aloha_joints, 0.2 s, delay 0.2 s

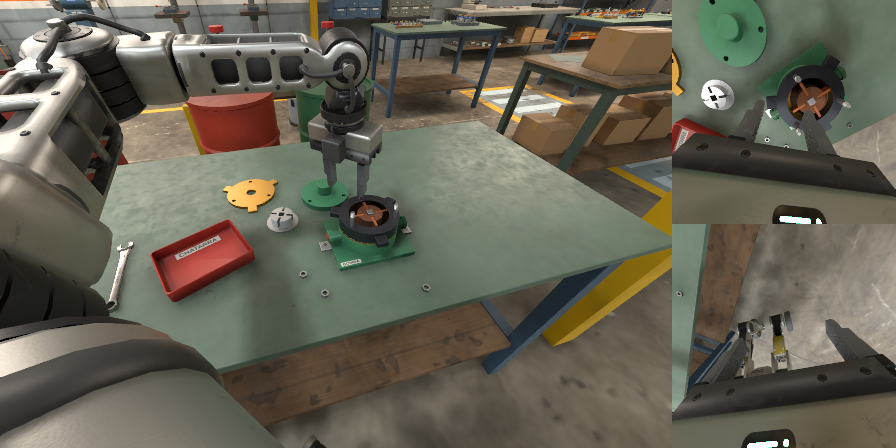R joints 118 58 -95 122 -67 98 -115, 341 -215 1067, 0 0 -100, 0 -100 0, 110. L joints 104 56 -100 102 -87 86 49, 469 266 983, 11 0 -99, 5 -100 0, 53. Torso joints 394. Base. Head 34 43. Camera 109 46 1272, 61 41 -68, 56 -83 0
[1.810, 0.970, -1.742, 1.773, -1.510, 1.496, 0.848, 0.48, 2.057, 1.014, -1.654, 2.131, -1.176, 1.714, -2.006, 1.00, 0.394, 0.000, 0.000, 0.000, 0.595, 0.750]

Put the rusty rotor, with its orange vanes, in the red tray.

[1.769, 0.772, -1.766, 1.608, -1.434, 1.507, 0.907, 0.48, 2.056, 1.015, -1.654, 2.132, -1.177, 1.712, -2.007, 1.00, 0.394, 0.000, 0.000, 0.000, 0.594, 0.750]
